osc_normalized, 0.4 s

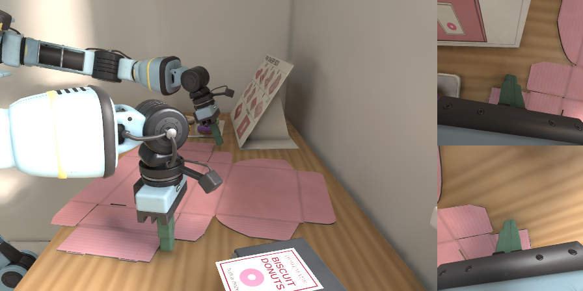R 637 -275 23, 0 0 -100, -19 -98 0, 0. L 737 235 26, 35 -8 -93, -19 -98 1, 0. Base. Camera 714 -726 368, 2 94 -35, 100 -2 0

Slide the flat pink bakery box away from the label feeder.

[-0.008, -0.001, -0.115, 0.000, 0.000, 0.000, 1.00, -0.007, -0.002, -0.112, 0.000, 0.000, 0.006, 1.00, 0.000, 0.000, 0.000]
